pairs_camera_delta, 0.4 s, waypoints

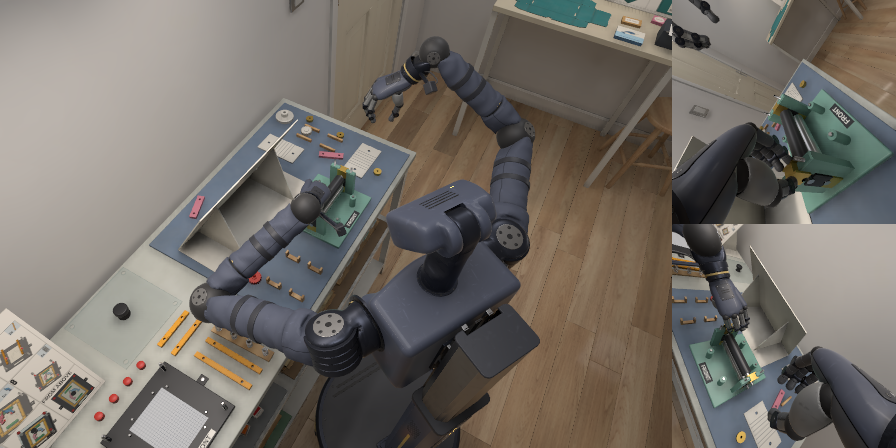R 128 -293 1278, -4 57 82, -100 0 -5, 34, tips 15 23 124, 21 72 126, 4 71 125, -12 72 122, -28 74 109. L -65 -48 1323, -29 30 91, -49 76 -42, 15, tips 15 -33 125, 21 -64 126, 4 -62 125, -11 -77 124, -26 -82 110. Base. Camera 1194, 4 -57 -82

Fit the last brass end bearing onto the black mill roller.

R: position x=+0 y=+0 z=-1 grip=+1 thumb thumb_x=+0 thumb_y=+0 thumb_z=+0 index index_x=+0 index_y=+1 index_z=+0 middle middle_x=+0 middle_y=+1 middle_z=+0 ring ring_x=+0 ring_y=+0 ring_z=+0 little little_x=+0 little_y=+0 little_z=+0 | L: position x=+0 y=+5 z=+5 rotation rx=-0.7 ry=-0.2 rz=+0.1 grip=-15 thumb thumb_x=+1 thumb_y=-9 thumb_z=-2 index index_x=+0 index_y=+7 index_z=-2 middle middle_x=+0 middle_y=+1 middle_z=-1 ring ring_x=-1 ring_y=-6 ring_z=-1 little little_x=+0 little_y=+1 little_z=+0 | base forward=+0 left=+0 turn_left=+0.0
